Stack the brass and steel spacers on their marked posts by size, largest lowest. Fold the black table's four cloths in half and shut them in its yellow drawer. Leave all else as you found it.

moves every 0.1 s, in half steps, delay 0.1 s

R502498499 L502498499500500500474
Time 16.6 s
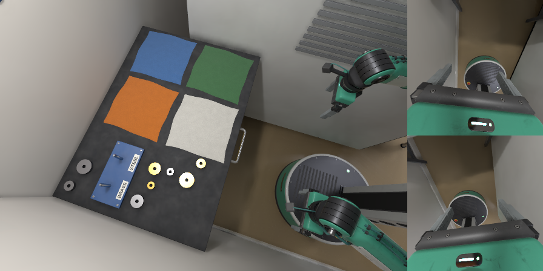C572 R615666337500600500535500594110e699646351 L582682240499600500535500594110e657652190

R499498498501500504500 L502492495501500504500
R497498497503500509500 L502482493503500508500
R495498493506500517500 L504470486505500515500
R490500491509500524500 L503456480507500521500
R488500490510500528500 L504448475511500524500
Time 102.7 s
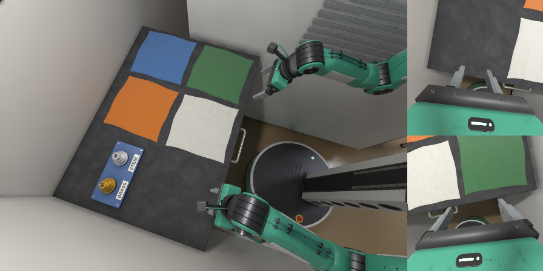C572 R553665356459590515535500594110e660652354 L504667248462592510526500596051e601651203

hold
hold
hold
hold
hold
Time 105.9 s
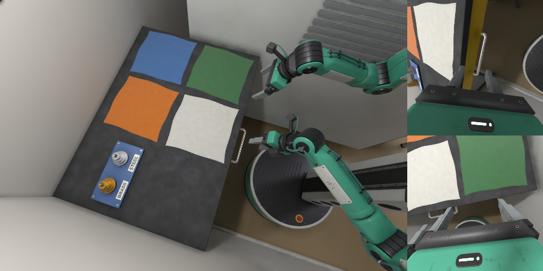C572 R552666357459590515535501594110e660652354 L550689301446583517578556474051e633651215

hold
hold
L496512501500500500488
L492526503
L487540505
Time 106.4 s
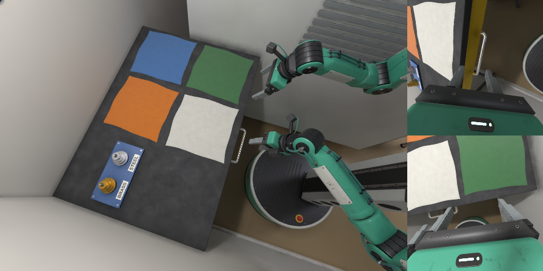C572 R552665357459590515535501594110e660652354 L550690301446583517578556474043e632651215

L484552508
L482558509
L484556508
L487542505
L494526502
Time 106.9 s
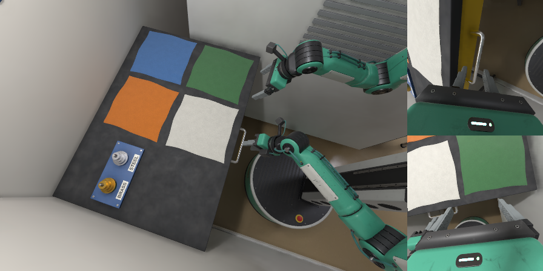C572 R552666357459590515535501594110e660652354 L545704303446583517578556474039e628652218

L498510501
hold
hold
hold
L490516502
L479534506
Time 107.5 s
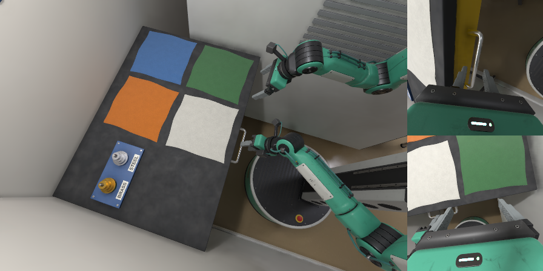C572 R552666357459590515535501594110e660652354 L544708304446583517578556474039e626652218

L473540508
L477536508
L487520505
hold
hold
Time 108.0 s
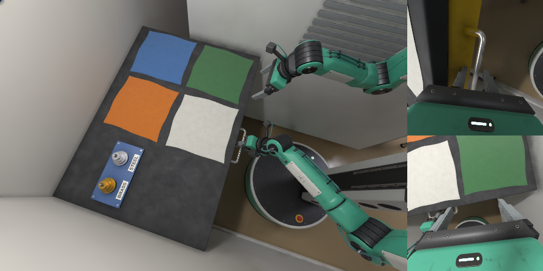C572 R552666357459590515535501594110e660652354 L538717306446583517578556474039e621653222

hold
L501498497500500500462
hold
hold
hold
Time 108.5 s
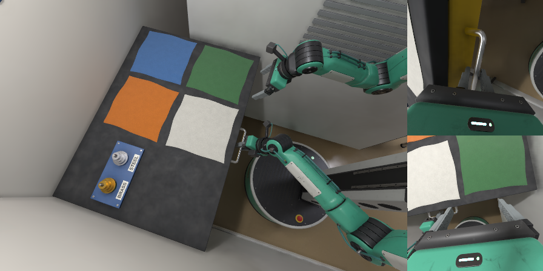C572 R552666357459590515535501594110e660652354 L538717306446583517579556474014e621653222

hold
hold
L509498497
L523498492
L544498486
L557498481
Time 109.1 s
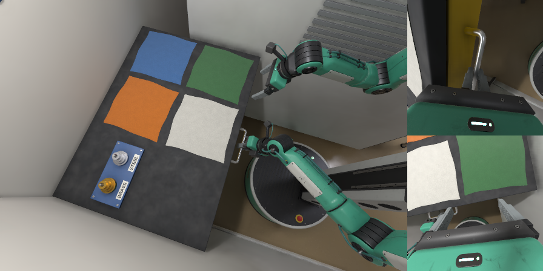C572 R552666357459590515535501594110e660652354 L540717305446583517579556475012e622653221

L563498479
L565498479
L565498479
L565498479
L565496479
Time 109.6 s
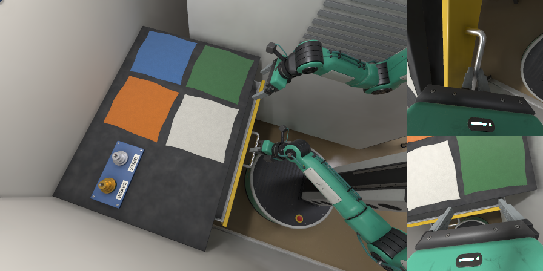C572 R552666357459590515535501594110e660652354 L555717300446582517578557475012e634651214

L565496479
L565496479
L563496479
L563496479
L565496479
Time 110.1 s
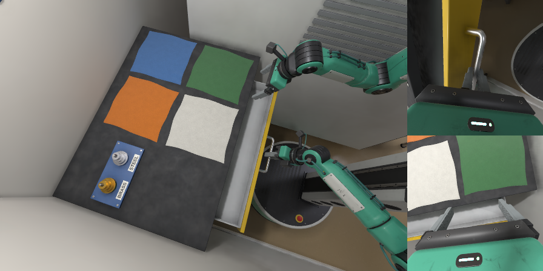C572 R552666357459590515535501594110e660652354 L572717295446582517578557475012e646646208

L564496477
L564496477
L564496477
L564496477
L558496479
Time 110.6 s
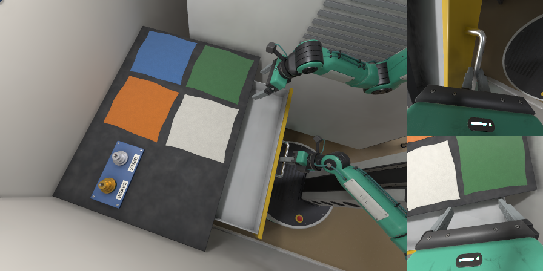C572 R552666357459590515535501594110e660652354 L588717290446582518578557475012e657640201

L549496482
L537496484
L528496488
L516496492
hold
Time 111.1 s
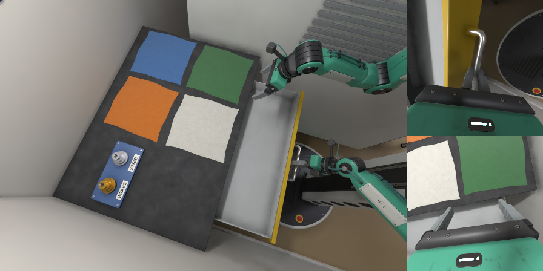C572 R552666357459590515535501594110e660652354 L599717286446582518578557475012e663635198

hold
hold
L503496497500500500524
hold
hold
hold
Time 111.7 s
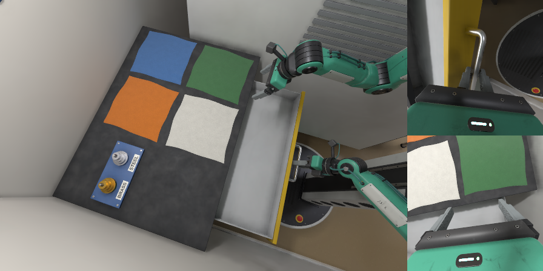C572 R552666357459590515535501594110e660652354 L600717286446582518579557475033e664635197

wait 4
L500500500
hold
hold
hold
L509484497
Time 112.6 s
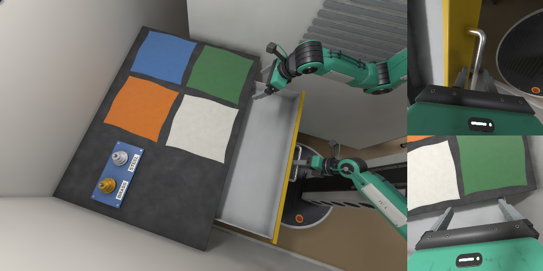C572 R552666357459590515535501594110e660652354 L600717286446582518579557475036e664635197

L519466493
L524448489e512482474
L521436488499500498500e500488466
L506424494499500496500e499490475
L487420498498500494500e503494490
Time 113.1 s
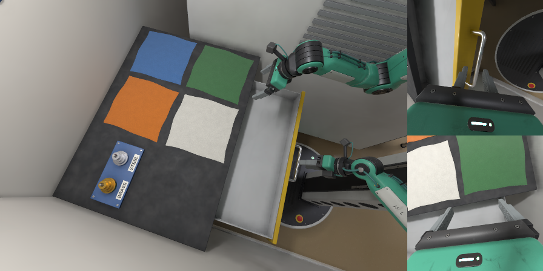C572 R552666357459590515535501594110e660652354 L605704284447583517579556474036e666632192

L468430501497500492500
L452446503497500492500
L432464506497500492500
L417478507498500494500
L411484507498500494500
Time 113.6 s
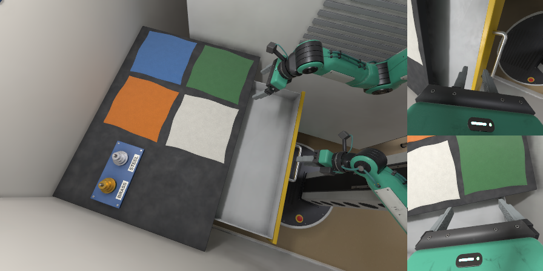C572 R552665357459590515535501594110e660652354 L592689285453587515583549473036e663634194

L409486508497500492500
L411488507497500492500
L411488507498500494500
L410486505498500494500
L410486505497500492500
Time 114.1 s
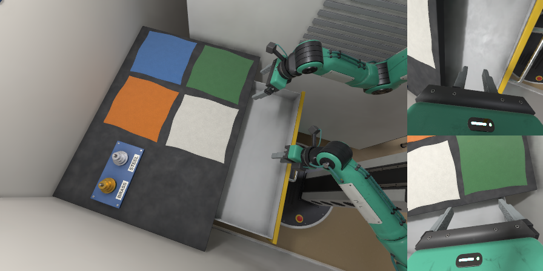C572 R552666357459590515535501594110e660652354 L567686287459590513586543472036e646645204

L411486507497500492500
L411486507498500494500
L413486506498500494500
L413488506497500492500
L412490509497500491500e418508551
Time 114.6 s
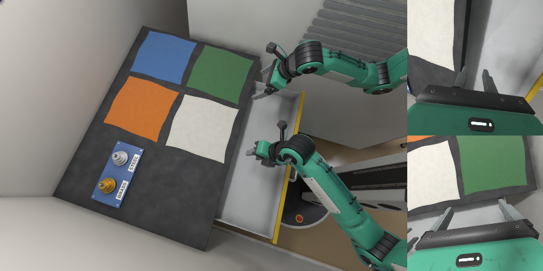C572 R552666357459590515535501594110e660652354 L542683289465593511588537471036e625652214

L412492511496500489500
L415496512496498484500
L413498512496498482500
L413500512494500483500
L415500512494500483500
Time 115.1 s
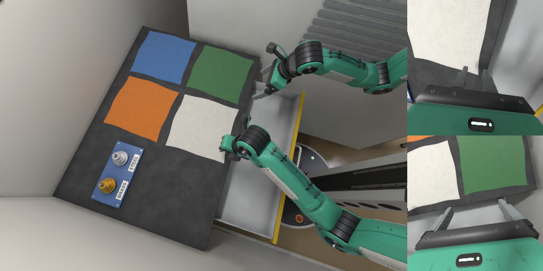C572 R552666357459590515535500594110e660652354 L518682292479597507593522470036e601653228

L416500514493500481500
L417498513493500481500e407466553
L424498513496500484500
L436498511497500486500
L453498504497500491500
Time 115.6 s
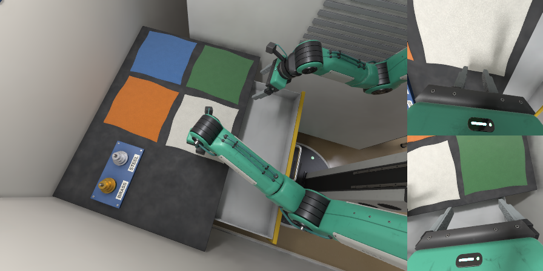C572 R552666357459590515535501594110e660652354 L496683296496600502595504469036e575645241

L467498503498498494500
L484498502
hold
hold
hold
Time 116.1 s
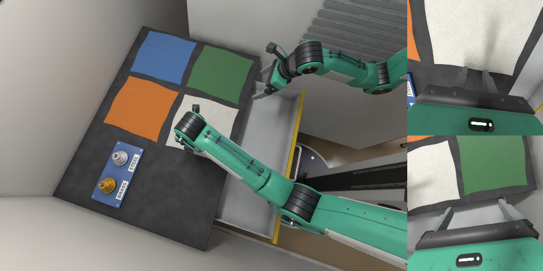C572 R552666357459590515535501594110e660652354 L489682297500600500595500470036e566640245

hold
R500500500
R494504500497506499500
R482512502493516498500e473500497
R466522506488528496500e457500499
R453528506483538495500e440500494
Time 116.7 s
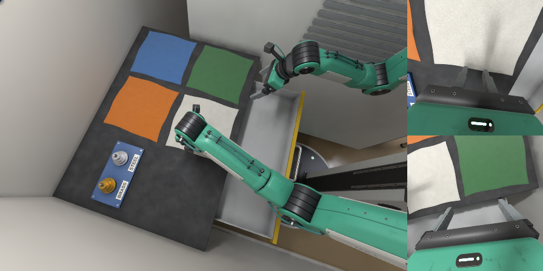C572 R550667357461591515540503591110e658652354 L489682297500600500595500470036e566640245

R443532506479548495500e426498491
R436536504478556493500e416494490
R430534500476560492500e406488487
R426532495475564490500e399482486
R426526489477568489500e397474486
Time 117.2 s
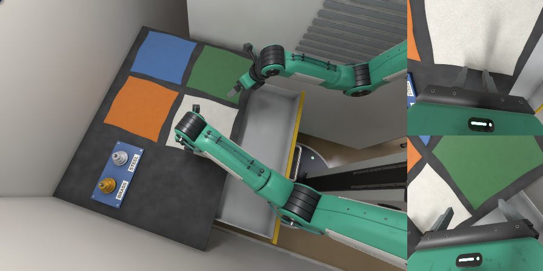C572 R533677359473596512578514561110e637651351 L489682297500600500595500470036e566640245

R428520484479568489500e397470486
R432514478483564487500e403464484
R442508474484558487500e411462483
R450502474487554488500e421462486
R461498474491546488500e434464488
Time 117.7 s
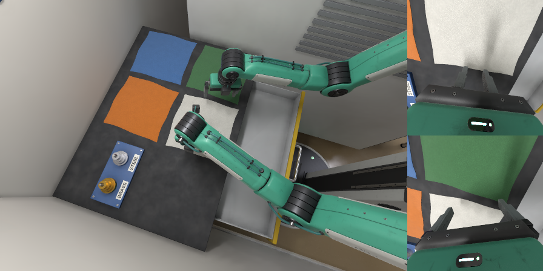C572 R514683354491599504600509502110e611643347 L489682297500600500595500470036e566640245

R470494477495536491500e447468489
R478494480495526493500e461476493
R488496490497516497500e473484497
R496496495
R502498499500502500500
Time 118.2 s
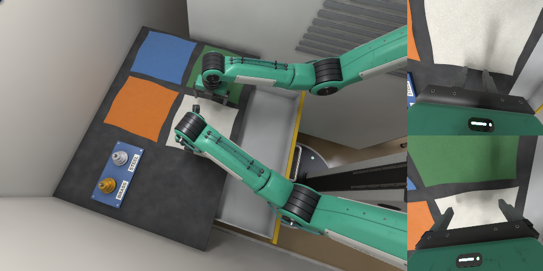C572 R506682348500600500596500471110e599636344 L489683297500600500595500470036e566640245

hold
hold
R506510504500500500460 L503510501500502500514
R511524507500502500460 L504522505
R508530505500502500460 L503528503
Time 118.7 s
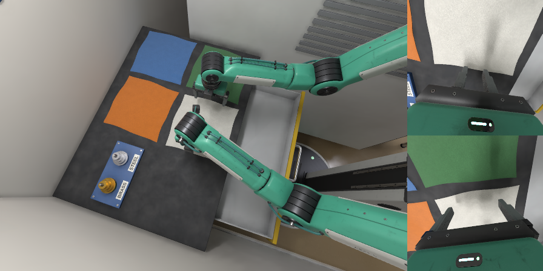C572 R506683349500600500595500470100e599636344 L489683297500600500595500470042e566640245

R504530501501500502472 L503528501
R502526499 L504528499
R502524499500500500500 L502524499
R502518499 L502518499
R502514499 L502514499
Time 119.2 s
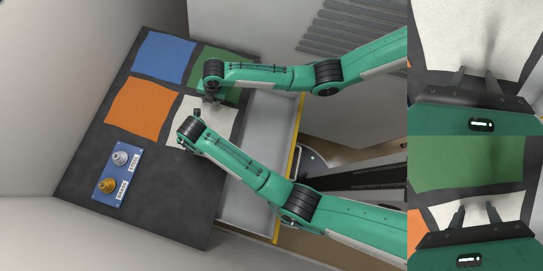C572 R507692349500600500595500469051e600637344 L490692298500600500595500469050e567640245

R502510499 L502512499
R502506499 L502508499
R502504499 L502504499
R502504499
L502506499
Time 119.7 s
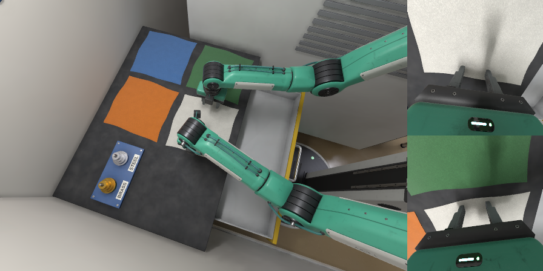C572 R507694349500600500595500469051e600637344 L490694298500600500595500469050e567640245

hold
hold
R502504499500500500497 L502506499500502500497
hold
L502506499499500498497
hold
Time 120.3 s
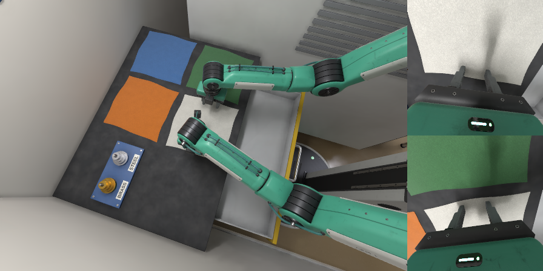C572 R507694349500600500595500469051e600636344 L489694298499600500595501469048e567640245

L504506499500500500497
R503504501500500500497
L504506499499500498497
R503504501500500500497
L504506499500500500497
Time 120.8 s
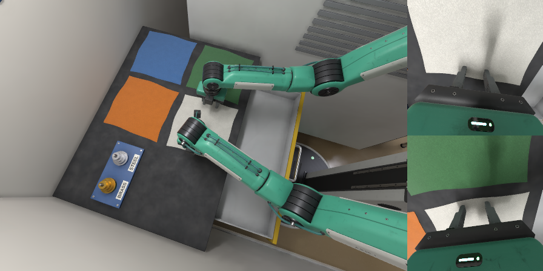C572 R507694349500600500595500469047e600636344 L489694298500600500595500469041e567640245

R502504499500500500497
L504506499499500498497
R503504501500500500497
L504506499500500500497
R503504501500500500497
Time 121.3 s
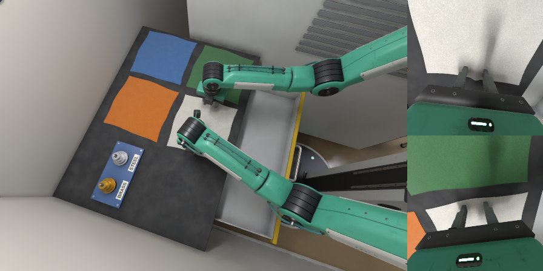C572 R506694349500600500595500469040e600636344 L489694298500600500595500469036e566640245

L504506499499500498497
R504504499500500500497
L504506499500500500497
R503504501500500500497
L506506498501500497497
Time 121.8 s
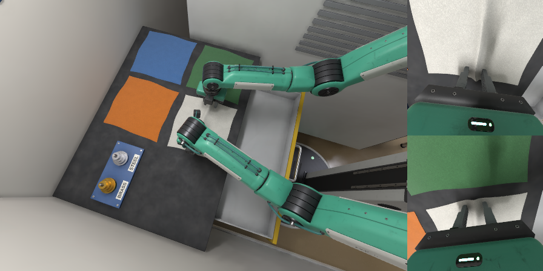C572 R506694349500600500595500469036e600636344 L489694298499600500595501469030e567640245

R503504501500500500497
L504506499500500500497
R503504501500500500497
L504506499499500498497
R502504499500500500497
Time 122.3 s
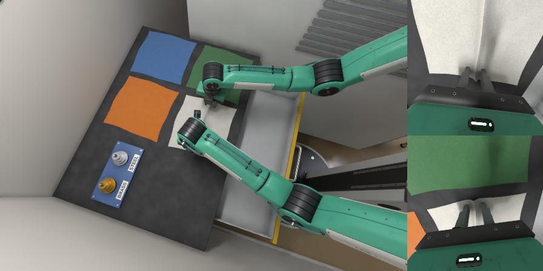C572 R506694349500600500595500469029e600636344 L489694298499600500595501469026e567640245

L504506499500500500497
R504504501500500500497 L504506499
L504506499499500498497
R503504501500500500497
L504506499500500500497
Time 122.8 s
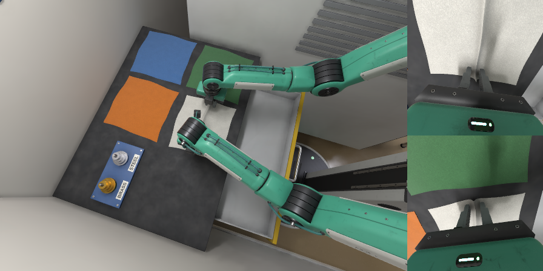C572 R506694349500600500595500469024e600636344 L489694298500600500595500469020e567640245

R502504499500500500497
L504506499499500498497
R503504501500500500497
L504506499500500500497
R503504501500500500497
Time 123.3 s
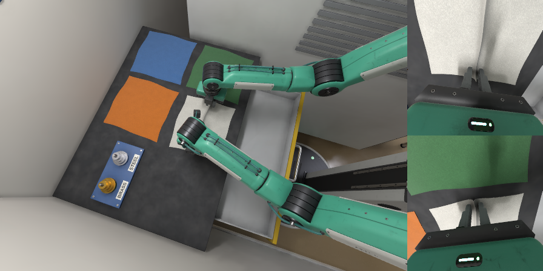C572 R506694349500600500595500469018e600636344 L489694298500600500595500469015e566640245

L504506499499500498497
R504504501500500500497
L504506499500500500497
R503504501500500500497
L504506499500500500497
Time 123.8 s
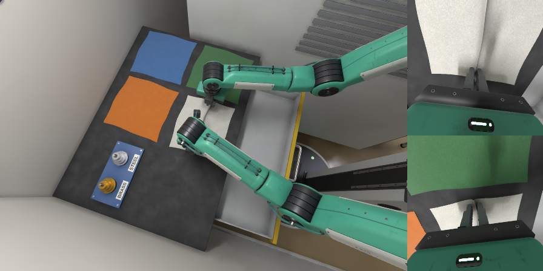C572 R506694349500600500595500469013e600636344 L489694298500600500595500469007e567640245

R503504501500500500497
hold
R502504499500500500497
hold
hold
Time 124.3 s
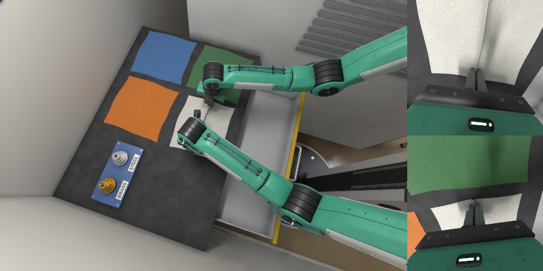C572 R507694349500600500595500469003e600636344 L489694298499600500595501469003e567640245

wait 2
R503492501 L504494499502500499497
R502480499501500502500 L504482499
R502466499501500504500 L502466499501500502500
R504454499501500504500 L504454499499500504504
R506446500501500504500 L504446499502500506500
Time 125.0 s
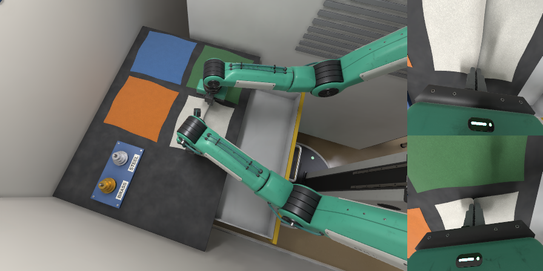C572 R506689349498600501595502469003e601637344 L489690298499600501595502469003e567641244

R504446499502500506500 L504444499502500506500
R504446499503500509500e506504506 L504446499503500508500e505502502
R503444497504500511500e511506507 L504446499504500511500
R505444496503500514500 L506444498503500514500
R507446495503500514500 L507444495503500514500
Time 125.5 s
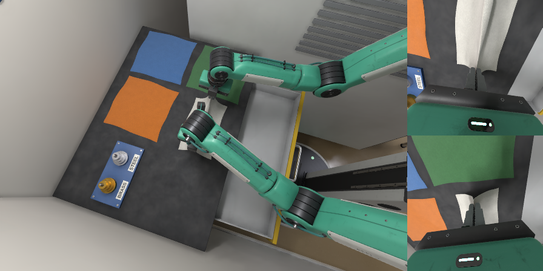C572 R507675349490599503595510469003e604639344 L490675297490599504595510469003e570642243

R507450495504500511500 L507450495505500513500
R505456496504500511500 L505458496504500511500
R503468497503500509500 L503468497503500508500
R504478499502500506500 L504478499502500506500
L502488499
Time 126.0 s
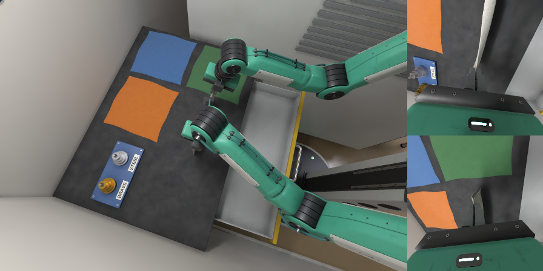C572 R508663348480598507593521470003e607641343 L491663296480598507593521470003e572643240

R503496501
hold
hold
hold
hold
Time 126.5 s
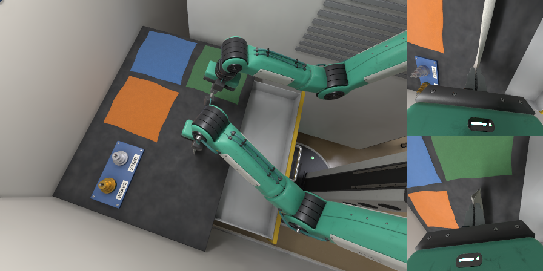C572 R508663348480598507593521470003e607641343 L491663296480598507593522470003e572644240

L504498499
hold
hold
L503498501
hold
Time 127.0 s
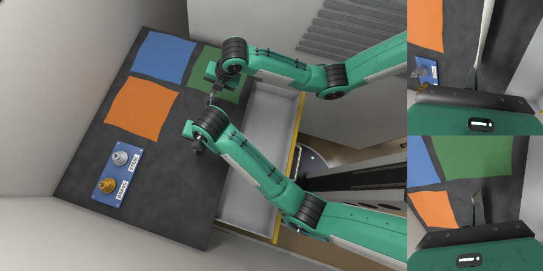C572 R508663348480598507593521470003e607641343 L491663296480598507593522470003e572644240

hold
hold
hold
hold
hold
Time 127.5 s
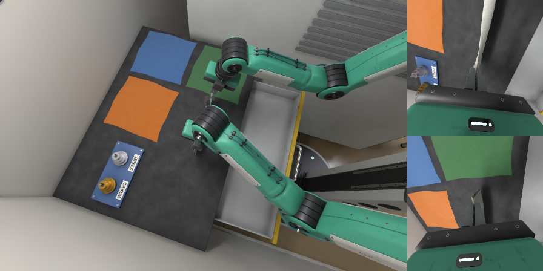C572 R508663348480598507593521470003e607641343 L491663297480598507593522470003e572644240

hold
hold
hold
R510498488501500502500 L510498488501500502500
R519498476501500504500 L519498476501500504500
R529496464503500508500 L529498464502500506500
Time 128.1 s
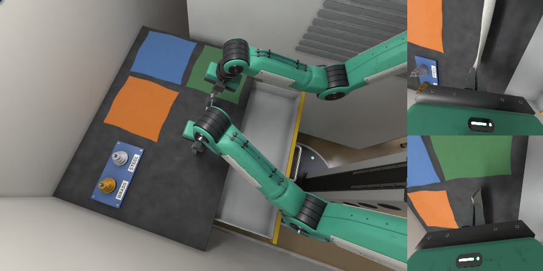C572 R509663346479598507593522470003e608642343 L492663295479597507593522470003e573644239

R537496457503500508500e537518484 L537496457503500508500
R542498451503500508500e540518481 L542498451503500508500
R543498448501500508500e542518476 L543498448501500508500e550520456
R542498446502500510500e545518473 L543500448502500510500e554518455
R544498446503500509500e546516475 L542500446503500509500e554514449
